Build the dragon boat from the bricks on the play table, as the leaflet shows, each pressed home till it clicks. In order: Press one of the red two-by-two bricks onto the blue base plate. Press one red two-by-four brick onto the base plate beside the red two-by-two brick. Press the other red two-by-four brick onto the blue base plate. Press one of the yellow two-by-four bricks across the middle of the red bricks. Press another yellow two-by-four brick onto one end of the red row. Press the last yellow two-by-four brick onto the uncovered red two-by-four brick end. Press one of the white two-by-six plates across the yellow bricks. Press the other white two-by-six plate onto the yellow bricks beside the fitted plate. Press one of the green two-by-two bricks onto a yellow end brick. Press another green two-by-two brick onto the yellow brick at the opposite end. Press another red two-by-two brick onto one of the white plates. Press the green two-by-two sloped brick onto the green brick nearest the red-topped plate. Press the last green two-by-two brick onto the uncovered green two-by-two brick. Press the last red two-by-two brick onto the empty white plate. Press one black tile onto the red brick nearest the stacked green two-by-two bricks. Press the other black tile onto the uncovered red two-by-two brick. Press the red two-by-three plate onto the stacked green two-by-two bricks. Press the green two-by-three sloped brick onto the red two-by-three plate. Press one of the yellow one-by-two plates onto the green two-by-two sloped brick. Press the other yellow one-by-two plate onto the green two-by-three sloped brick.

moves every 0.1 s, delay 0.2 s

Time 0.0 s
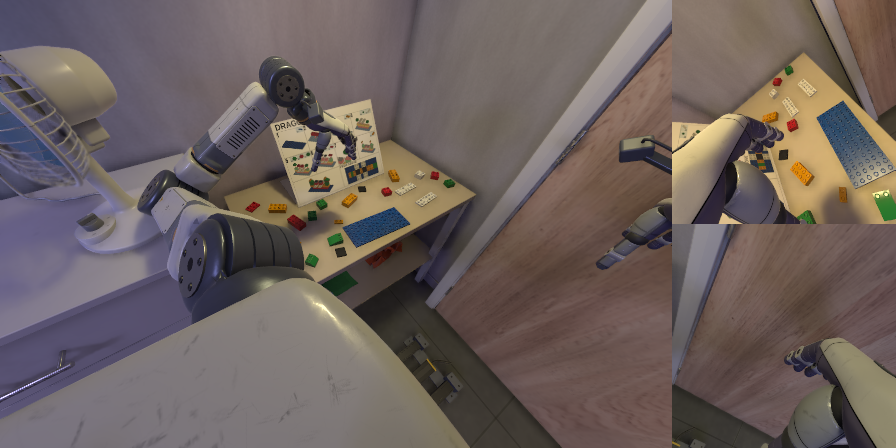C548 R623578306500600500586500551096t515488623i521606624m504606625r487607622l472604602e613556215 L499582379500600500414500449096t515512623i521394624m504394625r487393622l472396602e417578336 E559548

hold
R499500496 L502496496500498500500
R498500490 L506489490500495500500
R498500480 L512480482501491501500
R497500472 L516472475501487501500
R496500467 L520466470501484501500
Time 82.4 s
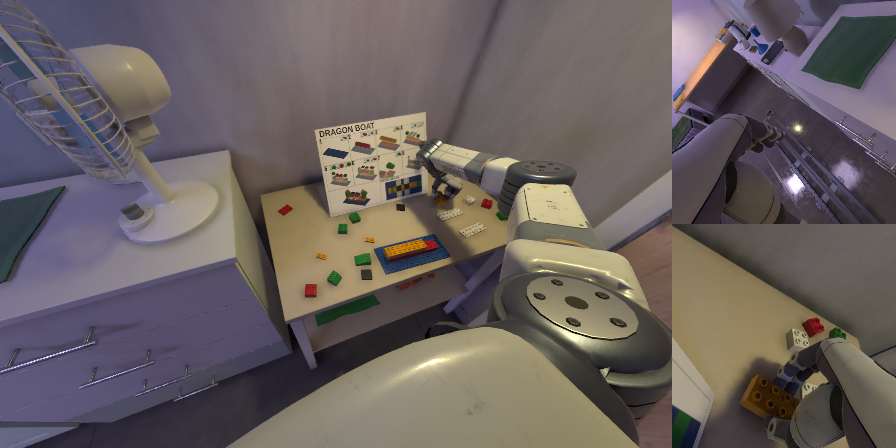C548 R599640410500600500599500512026t515525624i524566625m506566625r490541558l479541553e595566331 L414519259499600494600502504096t515512623i521394624m504394625r487393622l472396602e404481190 E471548

R491497478500479501500r499501499
R491497479500480501500
R492497479500480500500
R492496479499479500500
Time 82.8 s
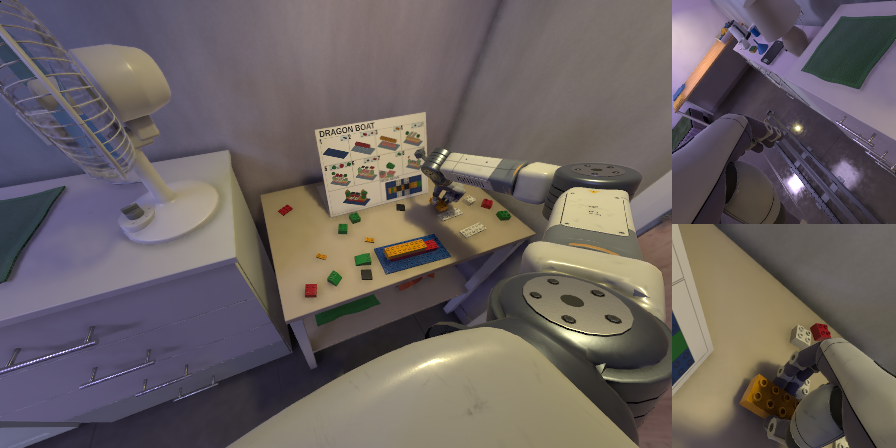C548 R596639402500600500592500540026t515525624i524566625m506566625r490542556l478541551e607561321 L414519259499600494600502504096t515512623i521394624m504394625r487393622l472396602e404481190 E471548

R492497478499479500500
R491496478500479501500
R491497479500480501500
R492497479500480500500
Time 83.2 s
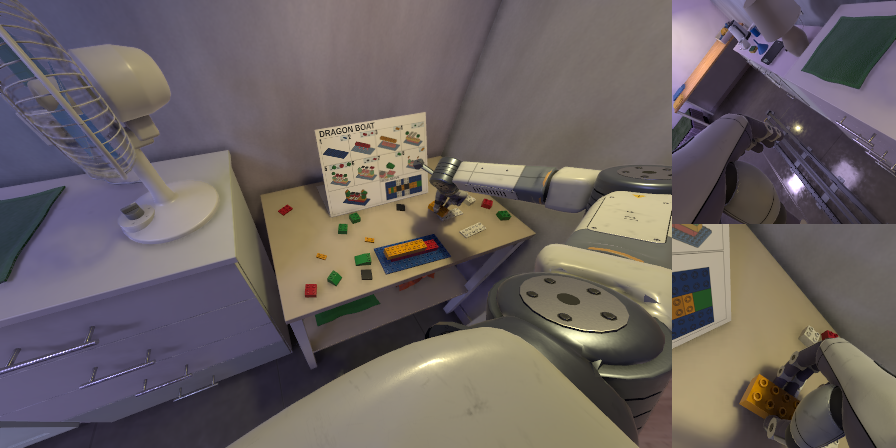C548 R592637393501600500576500565026t515525624i524566625m506566625r490542556l478541551e615556312 L414519259499600494600502504096t515512623i521394624m504394625r487393622l472396602e404481190 E471548

R492497479500479500500
R492497479500480500500
R492497478500480500500e512490478
R492497478500479501500
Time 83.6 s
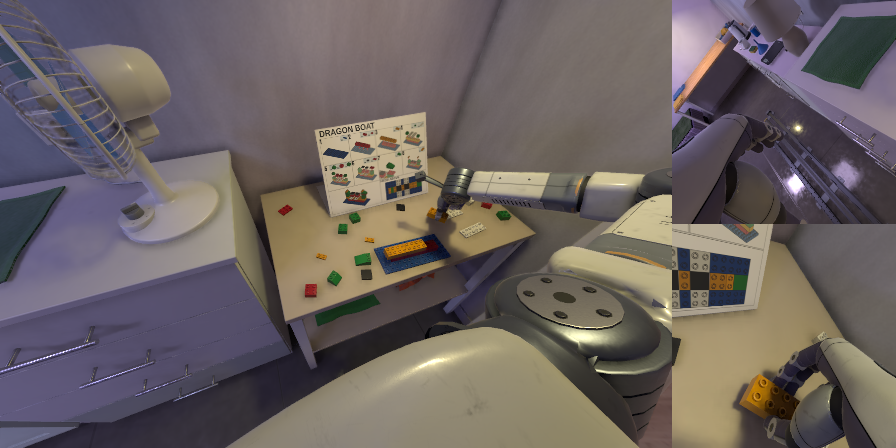C548 R589636384500600500554500584026t515525624i524566625m506566625r490542556l478541551e621551304 L414519259499600494600502504096t515512623i521394624m504394625r487393622l472396602e404481190 E471548

R492497479500479501500
R492497479499480500500
R492498479499480500500
R492498479500480500500
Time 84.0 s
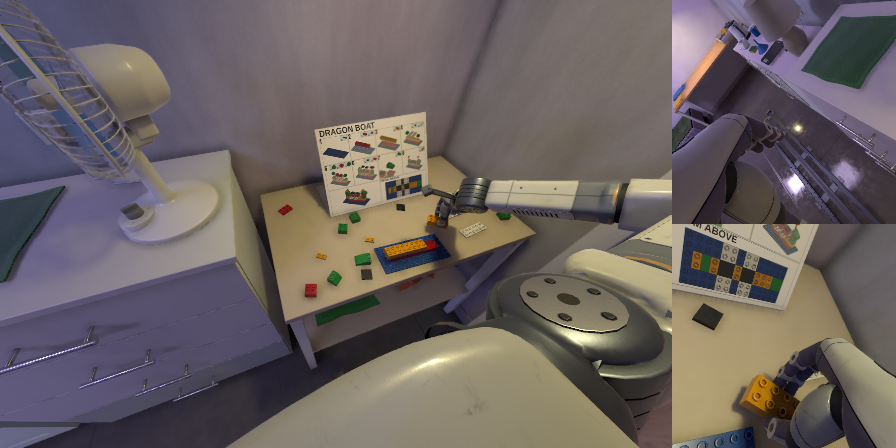C548 R586635375500600500528500596026t515525624i524566625m506566625r490542556l478541551e625546295 L414518259499600494600502504096t515512623i521394624m504394625r487393622l472396602e404481190 E471548

R492498478500479501500
R492498478500479501500
R493498480500481500500
R493499483500484500500
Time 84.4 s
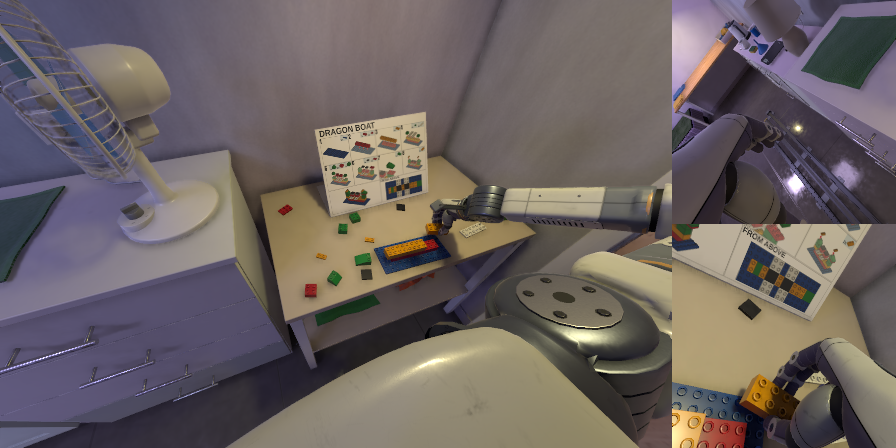C548 R582634367500600500500500600026t515525624i524566625m506566625r490542556l478541551e627541288 L414518259499600494600502504096t515512623i521394624m504394625r487393622l472396602e404481190 E471548

R494501487500487500500
R496502490500490501500
hold
hold
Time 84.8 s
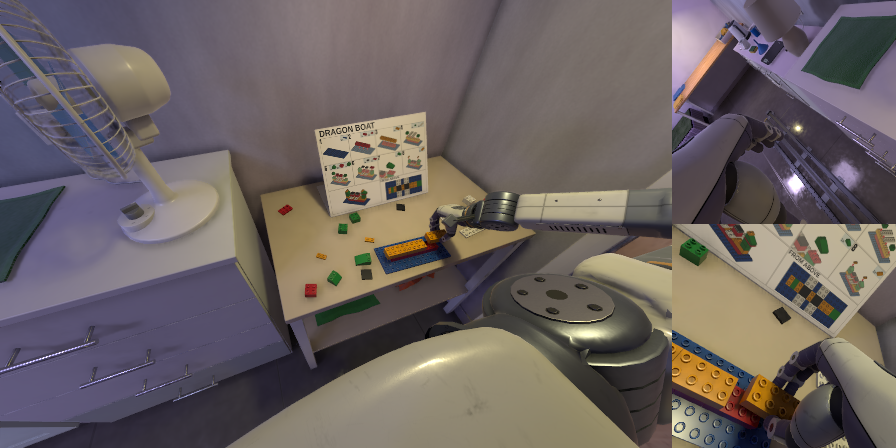C548 R580633360500600500476500597026t515525624i524566625m506566625r490542556l478541551e628537284 L414518259499600494600502504096t515512623i521394624m504394625r487393622l472396602e404481190 E471548

hold
R497504499
R495507498
R494508498
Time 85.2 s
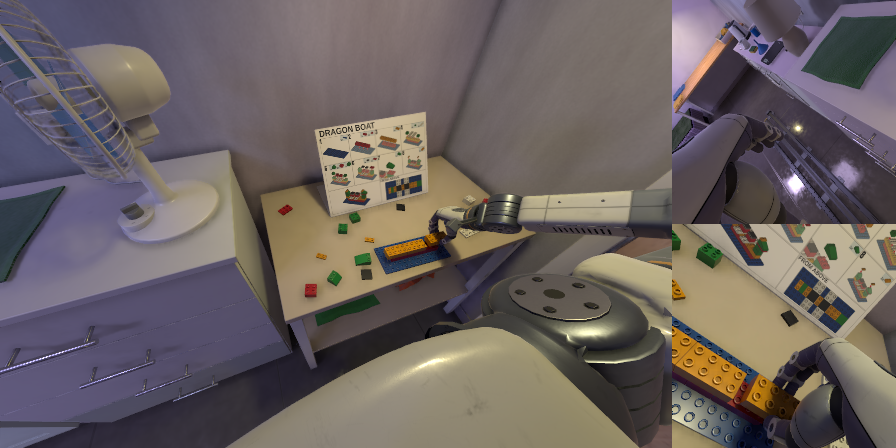C548 R579634358499600500472500596026t515525624i524566625m506566625r490542556l478541551e628536283 L414518259499600494600502504096t515512623i521394624m504394625r487393622l472396602e404481190 E471548

R496506499
R497503498500499500500
hold
R499501499
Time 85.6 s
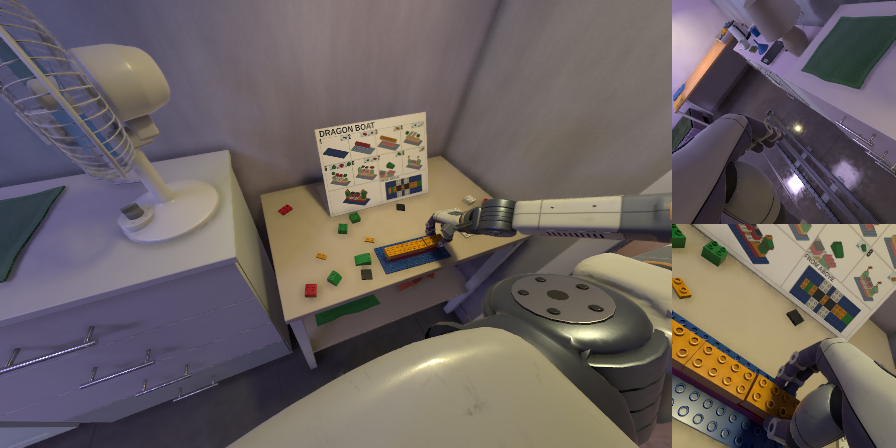C548 R577636358499600500472500596026t515525624i524566625m506566625r490542556l478541551e628538285 L414518259499600494600502504096t515512623i521394624m504394625r487393622l472396602e404481190 E471548

R500501501
R499501502
R499501502
R500502501
hold
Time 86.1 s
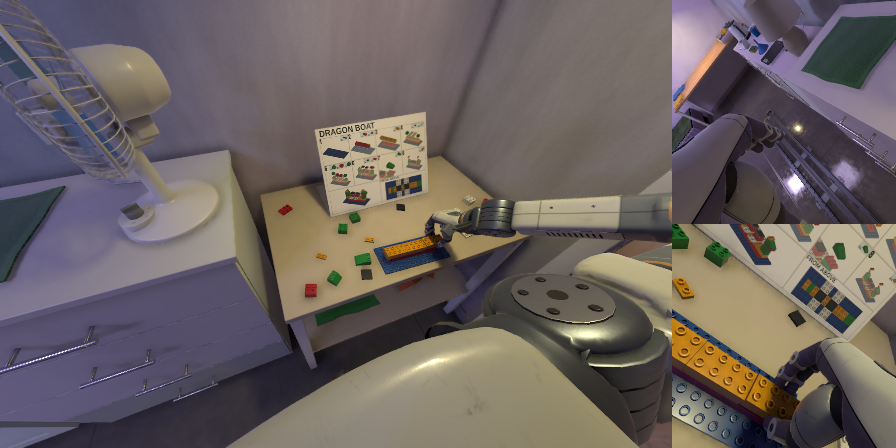C548 R577636358499600500471500596026t515525624i524566625m506566625r490542556l478541551e628538285 L414518259499600494600502504096t515512623i521394624m504394625r487393622l472396602e404481190 E471548

R501504499
R501505499
hold
hold
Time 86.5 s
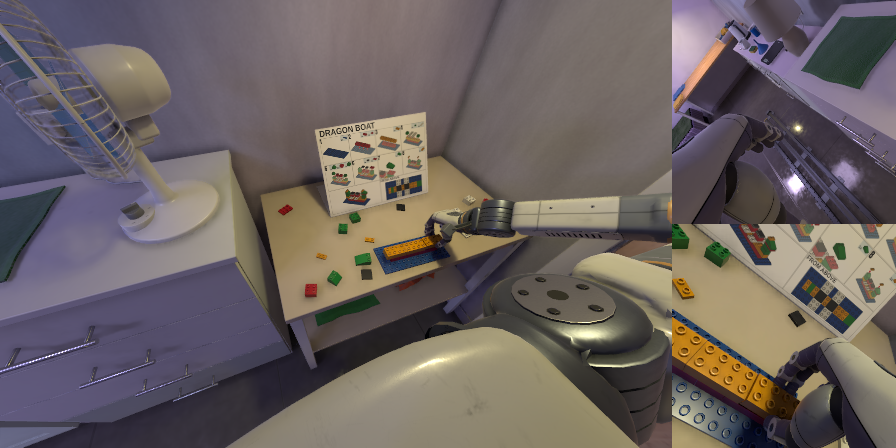C548 R577637358499600501471499596026t515525624i524566625m506566625r490542556l478541551e628538285 L414519259499600494600502504096t515512623i521394624m504394625r487393622l472396602e404481190 E471548

R501506499t502529489i498485495m500486494
R501509498t504537484i498481493m499482492
R501512498t504538484i498480493m499481492r500501500
R501514498499500499500t504538484
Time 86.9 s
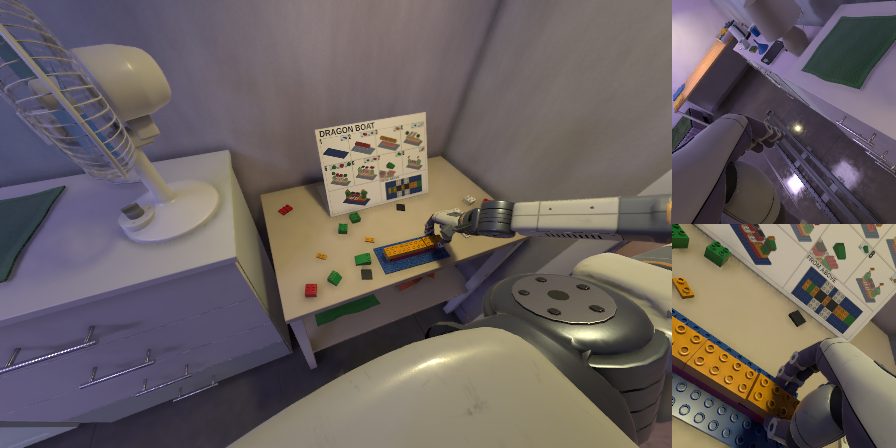C548 R577637358499600501471499596026t515526624i524566625m506566625r490542556l478541551e628539285 L414519259499600494600502504096t515512623i521394624m504394625r487393622l472396602e404481190 E471548

R502514498
R502512498t505538483i496480493
R502509498
R502506499
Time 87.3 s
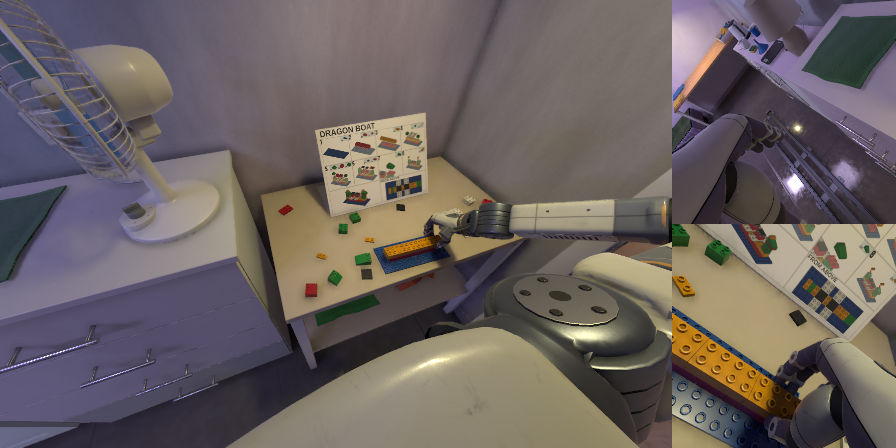C548 R577638358500600502471498596025t515526624i525566625m506566625r490543556l478541551e628540286 L414519259499600494600501504096t515512623i521394624m504394625r487393622l472396602e404481191 E471548

R502505499
hold
hold
R502505499t503530489i499484495m500486494
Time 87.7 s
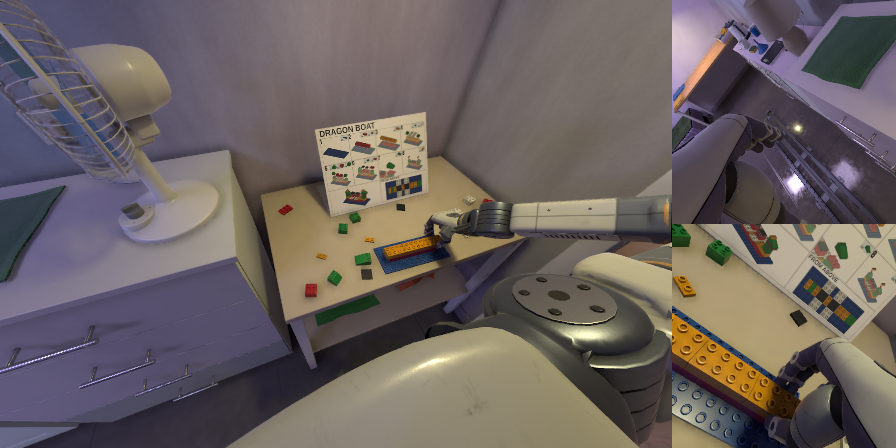C548 R577638358500600501471499596025t515526624i523566625m505566625r490543556l478541551e628539286 L414518259499600494600502504096t515512623i521394624m504394625r487393622l472396602e404481190 E471548

R502504499t501510498i500494499m500495499
R502502499t500499500i500501500m500501500
R502501499t500497500i499503500m500503500
Rt500496500i499505500m500505500
R501498500t500484500i500517500m500517500r500498503l500500503
R500492500t500474500i500528500m500527500r500499503l500499503
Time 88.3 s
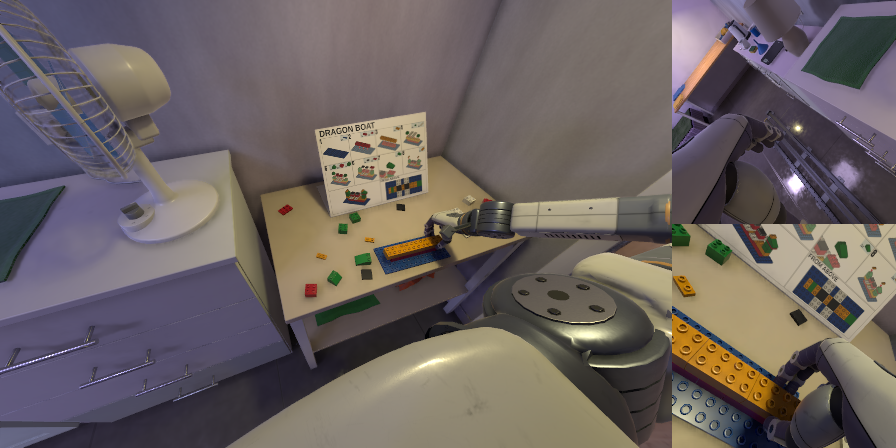C548 R577638357500600500471500596030t515524624i523568625m506568625r490543556l478541551e628539285 L414518259499600494600502504096t515512623i521394624m504394625r487393622l472396602e404481190 E471548

R500486500t501470499i500529499m500533500r500498507l501498506e501495493
R500483500t501478499i500519499m500522500r500500504
R500484500t500488498r500500503l500500503
R501491500t500496499i501504499r500500502l500500502
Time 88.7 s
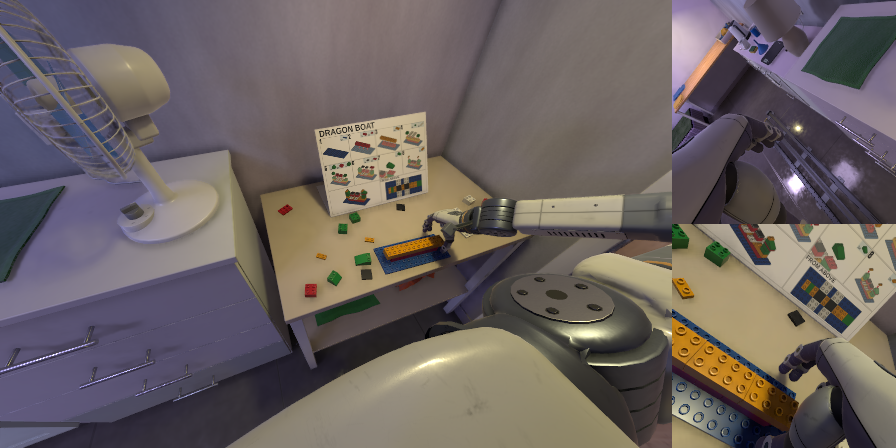C548 R577635357500600500471500596081t515500624i523595626m506595626r490541560l478540555e628537284 L414518259499600494600502504096t515512623i521394624m504394625r487393622l472396602e404481190 E471548

R500497500r500500502
Rr500500502
Rm501501500r500500502l501500501
hold
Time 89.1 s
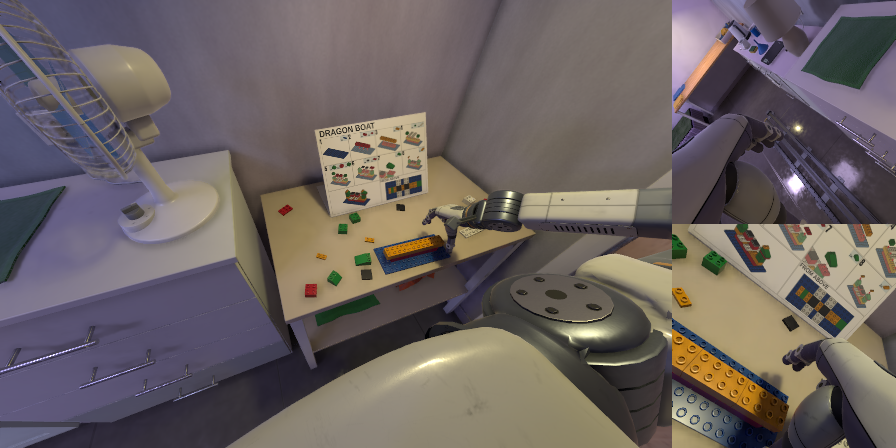C548 R577631357500600500471500596096t515488623i524605624m506606625r490541564l478539558e628535282 L414519259499600494600502504096t515512623i521394624m504394625r487393622l472396602e404481190 E471548

Rr500499501
Ri499500500m499492500
Ri496500500m498465493
Ri493500500m499444471
Ri493500500m500450455
Rm503473462
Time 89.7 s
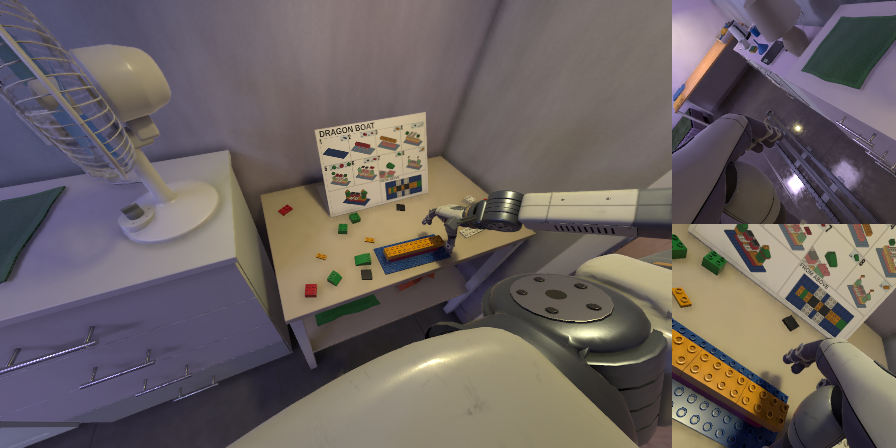C548 R577631357500600500471500596096t515488623i522606624m505594625r490540566l479539559e628535282 L414519259499600494600502504096t515512623i521394624m504394625r487393622l472396602e404481190 E471548

hold
Rm500498493
Rm500499494
Rt500502501i500499501m500500495
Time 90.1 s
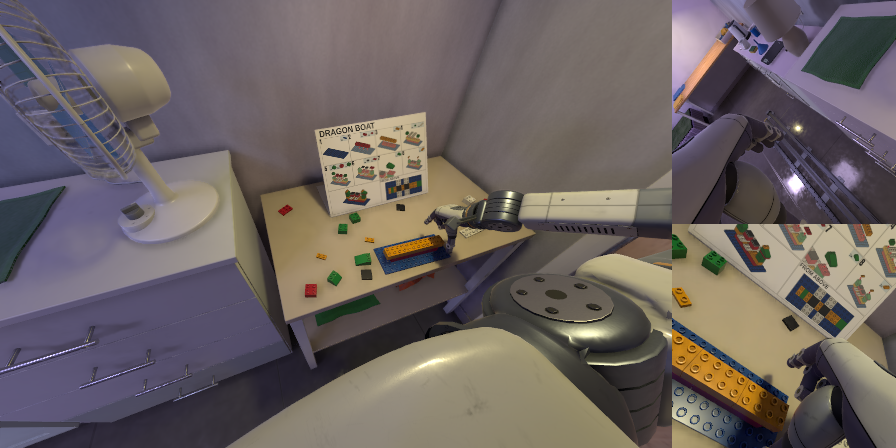C548 R577631357500600500471500596071t515488623i516604624m506544580r490540566l479539559e628535282 L414519259499600494600502504096t515512623i521394624m504394625r487393622l472396602e404481190 E471548

R502501503t500515501i500488501
R506502508t500517499
R512505516500499500500t500513498i499487495
R517507523500498500500t500508493i499488487
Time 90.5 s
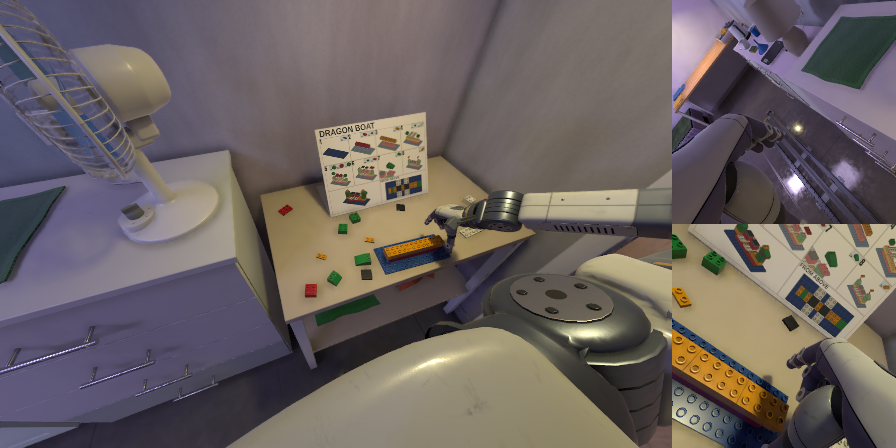C548 R577631357500600500471500596065t515492624i516600625m506544574r490540566l479539559e628535282 L414519259499600494600502504096t515512623i521394624m504394625r487393622l472396602e404481190 E471548

R519508527500497500500t501510487i501487483
R521508529t500510485i501491487
R522509530500498500500t500504491i501497494
R523509530500497500500t499501497i500501500
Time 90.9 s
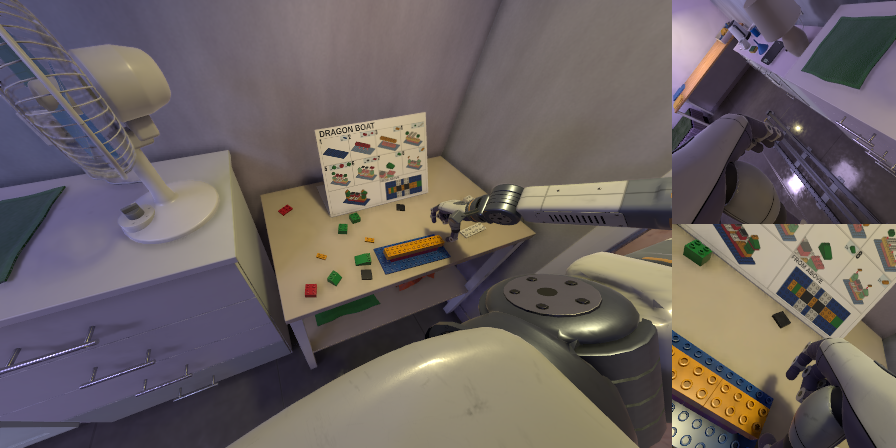C548 R583633365500600500469500595038t516510617i515581614m506544574r490540566l479539559e626535288 L414519259499600494600502504096t515512623i521394624m504394625r487393622l472396602e404481190 E471548

R523509530t500505498i500496499m500500499r500500499l500500499
R523510530501498500500t500502499i500499500m500499500r500500501l500499500
R523510529501497500500t501504499i501495498m500500499r500500499
R523510529500497500500t501500499i500501500m500500501r500500501l500500501
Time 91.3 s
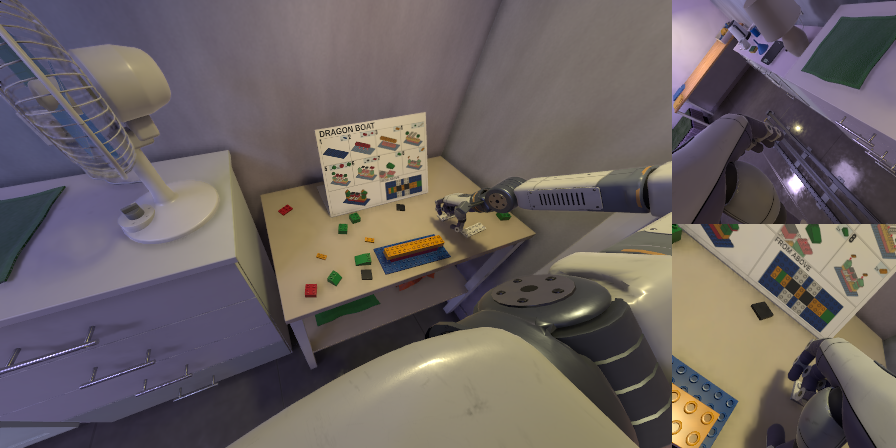C548 R592637377500600499466501594030t515515608i516577608m506544574r490540566l479539559e624537296 L414519259499600494600502504096t515512623i521394624m504394625r487393622l472396602e404481190 E471548

R521510528500497500500
R518511525
R514510520501498499500
R511509514
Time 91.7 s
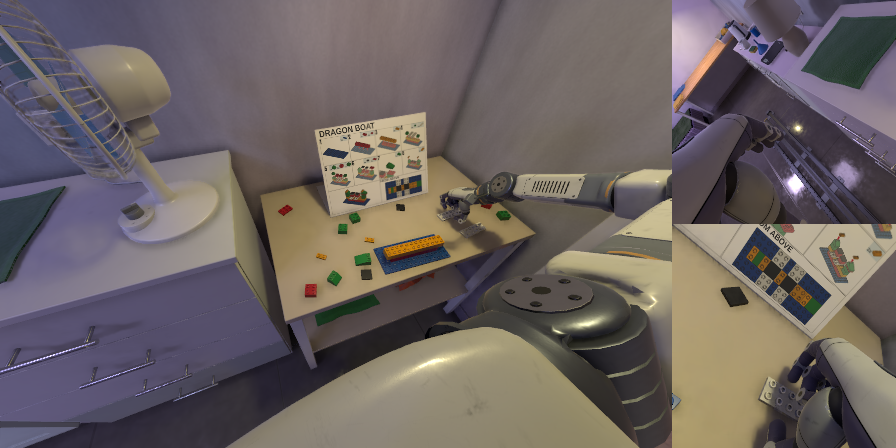C548 R601641389499600499462500593027t517518607i516575607m506543574r490540566l478539560e622547301 L414519259499600494600502504096t515512623i521394624m504394625r487393622l472396602e404481190 E471548

R507506508
R503503503500500500500
hold
hold
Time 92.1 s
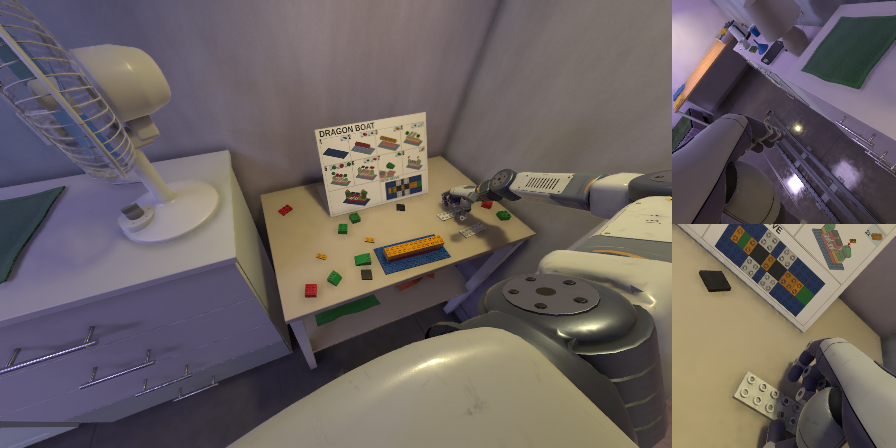C548 R606645396500600500461500592027t517518606i516576607m506544575r490540566l478539560e620553306 L414519259499600494600502504096t515512623i521394624m504394625r487393622l472396602e404481190 E471548

R500501500i500499500
R500507500t500505500i500495500
R500514499
R500515499i500495500
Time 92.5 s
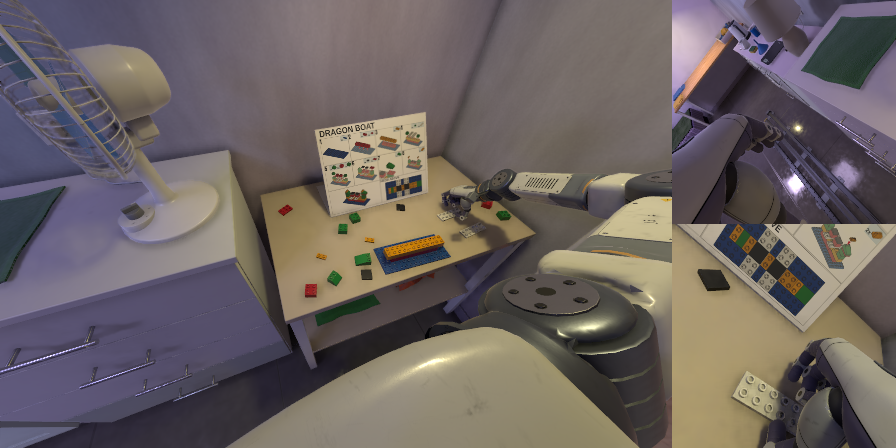C548 R606645396500600500461500592027t517518606i516575607m506544575r490540566l478539560e620553306 L414519259499600494600502504096t515512623i521394624m504394625r487393622l472396602e404481190 E471548

R500511500i500495500
Rt500501500i500495500
Rt500498500i501495500
Rt500496500i501496500
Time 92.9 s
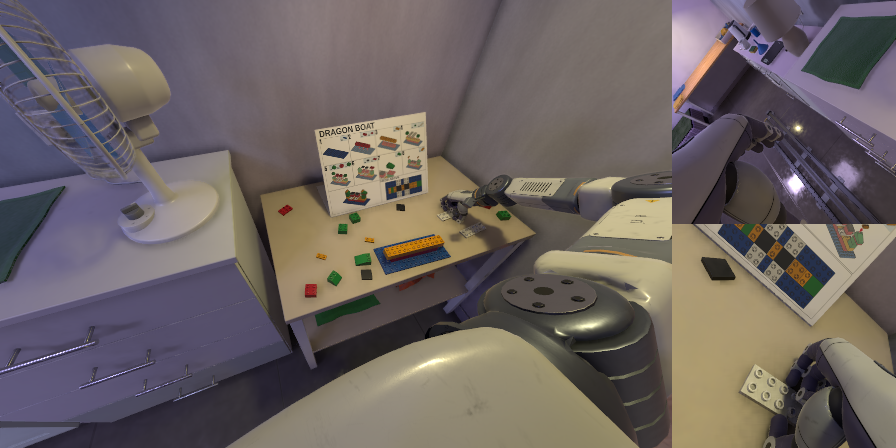C548 R606650396500600500461500592019t517523606i517569607m506544575r490540566l478539560e619555308 L414519259499600494600502504096t515512623i521394624m504394625r487393622l472396602e404481190 E471548

Rt500501500i500499500m500500499r500500499
Rt500505499i500498499m500500498r500500498l501500498
Rt500507499i500497499m500500497r500500497
Rm500500497r500500497l501500497
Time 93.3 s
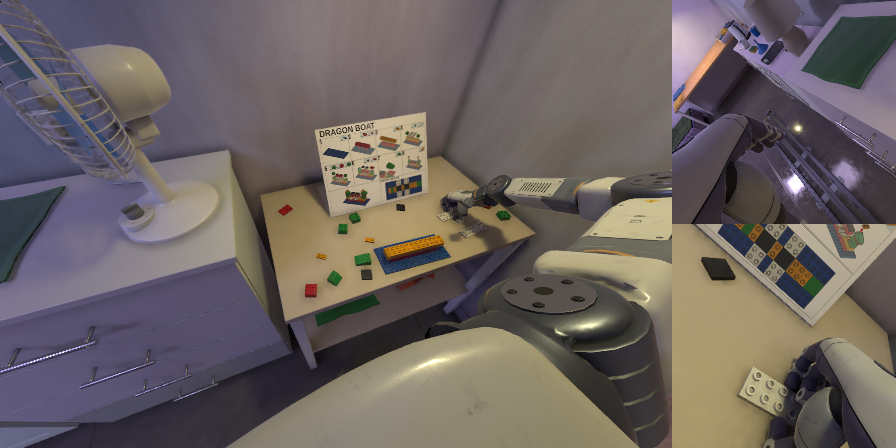C548 R606650396500600500461500592018t516521606i518566607m506544574r490540566l478539560e618556308 L414519259499600494600502504096t515512623i521394624m504394625r487393622l472396602e404481190 E471548

R500501500t501505499i501494498m500500497r500500497
Rm500500497r500500497l501500497
R499497499500498500500i501494498m500500497r500500497
R497490498500497500500t500504498m500500497r500500497l500500498
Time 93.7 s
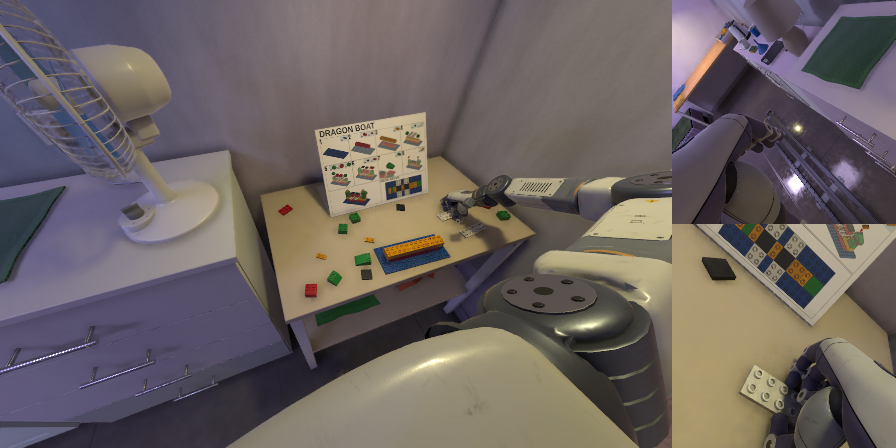C548 R606650396500600500461500592016t517524607i517567608m506544570r490540562l479539557e619555308 L414519259499600494600502504096t515512623i521394624m504394625r487393622l472396602e404481190 E471548

R493484494500493500500m500500497r500500497l500500498
R487483487500488500500
R483484483500483500500m500500497r500501498l500501498
R481486480500480500500
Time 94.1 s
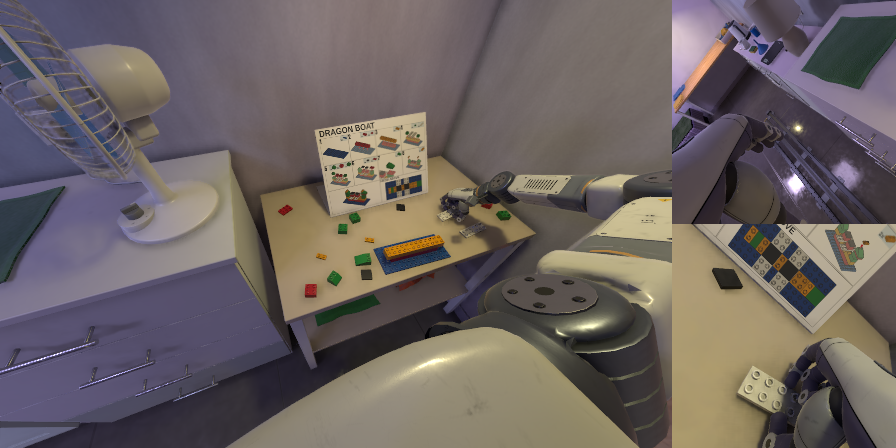C548 R604646394500600500454500589016t517525607i517567608m506544567r490540559l479539554e620553306 L414519259499600494600502504096t515512623i521394624m504394625r487393622l472396602e404481190 E471548

R480487480500480500500
R480488480500480501500m500501498r500501499l500501499
R479488480500480501500
R480489479499480500500
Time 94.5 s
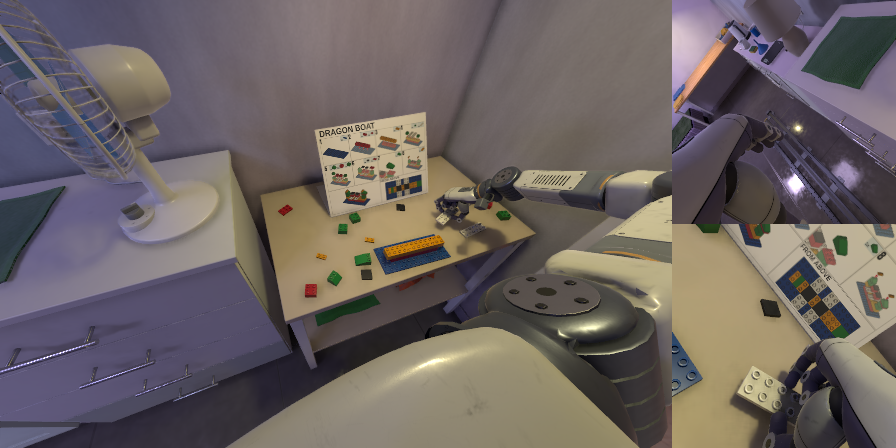C548 R596640386501600500432500574016t517525607i517567608m506544564r490541558l479540552e622549302 L414519259499600494600502504096t515512623i521394624m504394625r487393622l472396602e404481190 E471548

R480489479499480500500t499504498r499501499l500501499
R480490480499480500500
R480491481500480501500
R480491480500480501500
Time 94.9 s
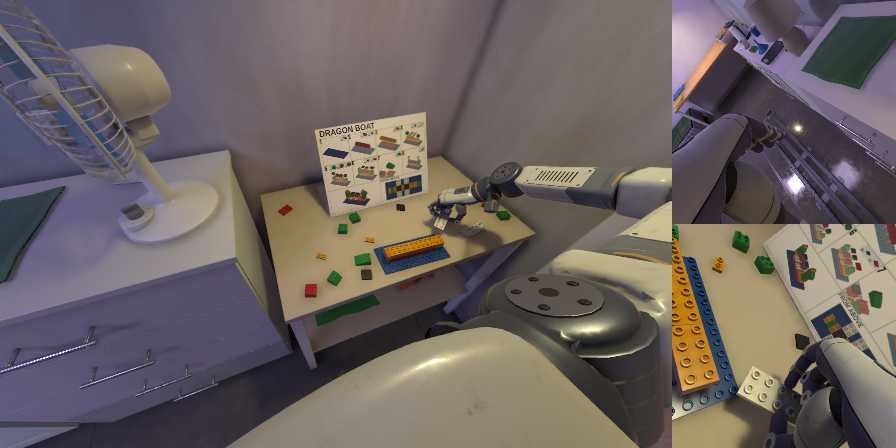C548 R588636377500600500414500552016t517525607i517567608m506545563r490542556l478542551e623546299 L414519259499600494600502504096t515512623i521394624m504394625r487393622l472396602e404481190 E471548

R480492480500480500500
R480493480500480500500
R480494480499480500500
R480494480499480500500
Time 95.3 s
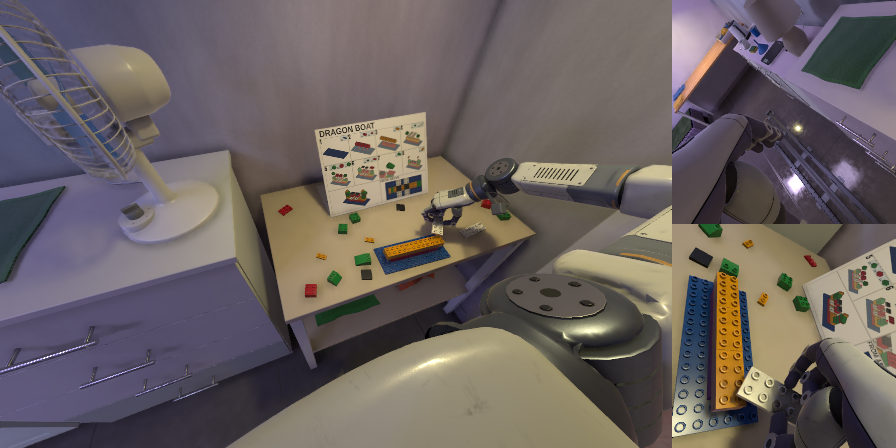C548 R580632369500600501403500526016t517525607i517567608m506545563r490542556l478542551e624545298 L414519259499600494600502504096t515512623i521394624m504394625r487393622l472396602e404481190 E471548

R480496480500480500500
R479497480500480500500
R480500481499481500500
R483504482499482500500
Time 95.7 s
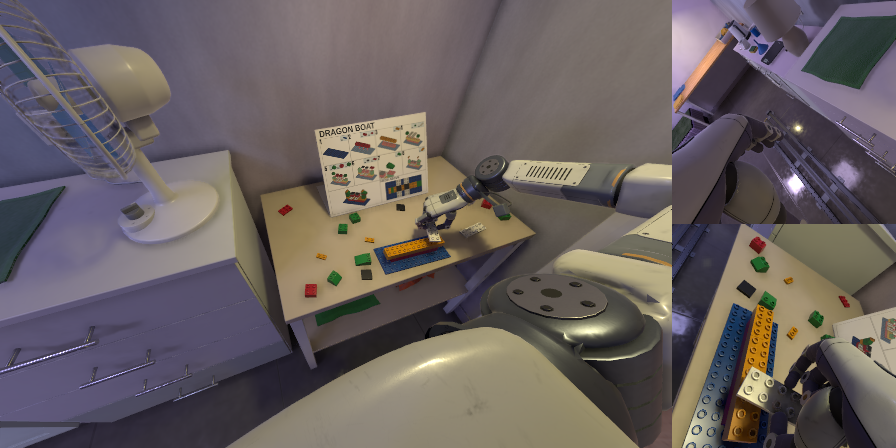C548 R572630361500600501400500497016t517525607i517567608m506545563r490542556l478542551e624545298 L414519259499600494600502504096t515512623i521394624m504394625r487393622l472396602e404481190 E471548

R486509485500485501500
R490513490500490501500
R494512494499495500500
hold
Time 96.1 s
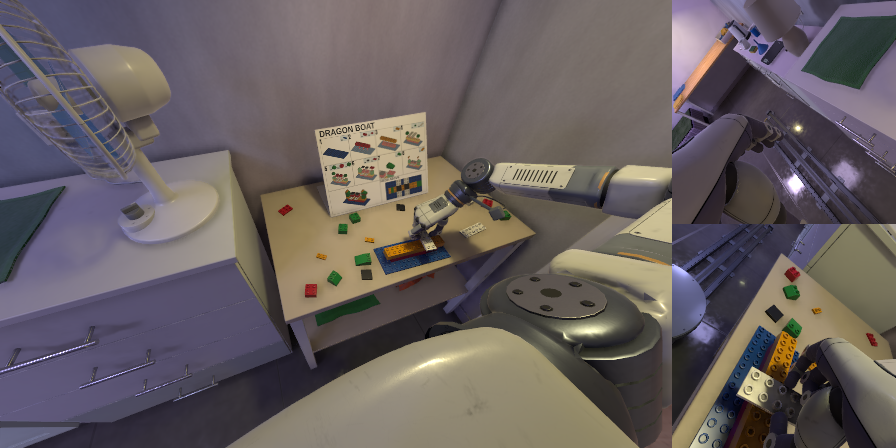C548 R565632354500600500403500474016t517525607i517567608m506545563r490542556l478542551e623547301 L414519259499600494600502504096t515512623i521394624m504394625r487393622l472396602e404481190 E471548

R499502499500499500500
hold
R500500500
hold
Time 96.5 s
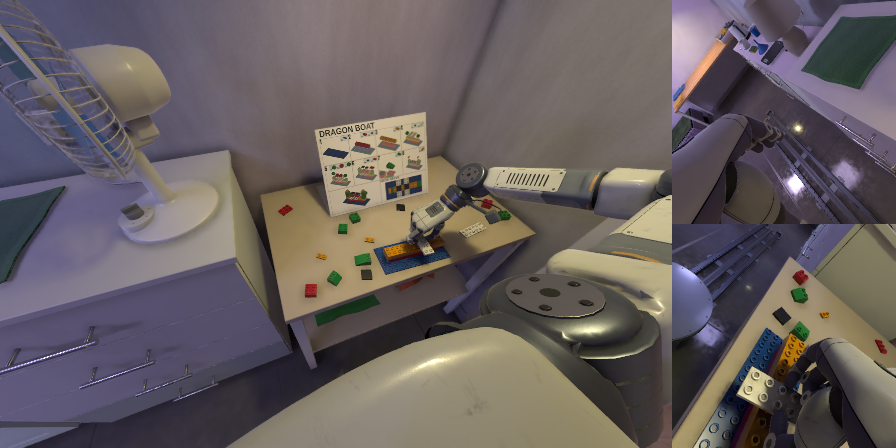C548 R564635353500600500404500471016t517525607i517567608m506545563r490542556l478542551e622549302 L414519259499600494600502504096t515512623i521394624m504394625r487393622l472396602e404481190 E471548

R500504500500501500500
R500508500500502500500
R500508499
R500505500
R499502501
